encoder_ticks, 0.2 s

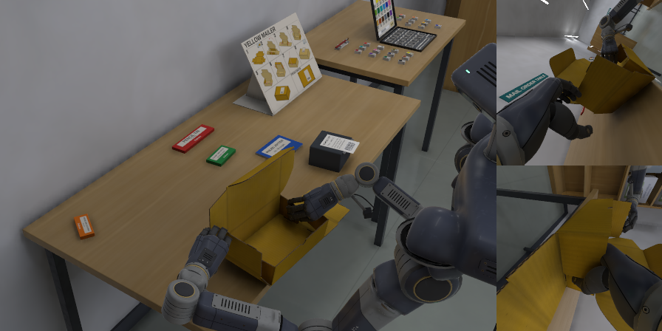R joints 11 5 -5 106 46 -68 -115, 517 -122 34, 81 1 -58, -1 100 0, 0, tips 16 39 124, 21 51 126, 4 50 125, -12 49 121, -27 48 109. L joints 28 39 -2 66 84 -100 -102, 561 207 117, 47 -58 -67, 10 79 -61, 64, tips 15 -8 124, 21 -86 125, 4 -86 125, -12 -87 122, -28 -88 109. Torso joints 501. Base. Camera -26 977 1040, 44 -70 -57, -84 -54 1
2170,2105,1986,3258,2573,1276,734,0,16,39,124,21,51,126,4,50,125,-12,49,121,-27,48,109,2370,2494,2022,2802,3004,910,892,64,15,-8,124,21,-86,125,4,-86,125,-12,-87,122,-28,-88,109,501,0,0,2048

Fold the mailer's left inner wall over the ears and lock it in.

2170,2097,1986,3252,2580,1287,718,0,18,74,105,19,28,114,5,40,120,-12,47,120,-24,46,108,2359,2490,2019,2795,2999,927,882,64,15,-7,124,21,-86,125,4,-86,125,-12,-87,122,-27,-88,109,500,0,0,2048
